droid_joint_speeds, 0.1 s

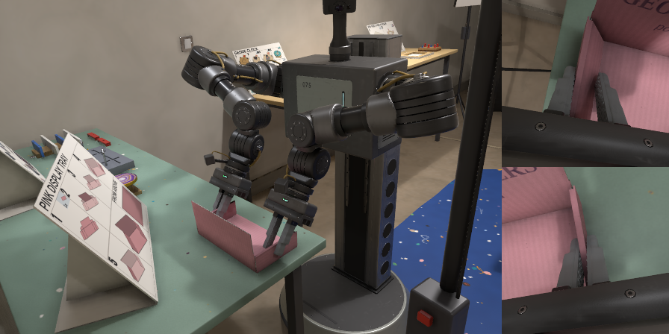R joints 110 -5 -116 101 -69 -22 16, 577 1 25, 61 1 -80, 1 -100 0, 6. L joints 106 32 -111 122 -71 -32 -2, 573 215 30, 60 0 -80, 1 -100 1, 25. Torso joints 623. Base. Camera 1030 733 533, -57 -71 -40, -75 65 -9

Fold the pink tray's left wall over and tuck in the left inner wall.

[0.00, 0.02, 0.00, 0.02, 0.01, -0.01, 0.00, 0.97, 0.01, 0.05, 0.01, 0.02, 0.01, -0.01, -0.03, 0.83, 0.000, 0.000, 0.000, 0.00]
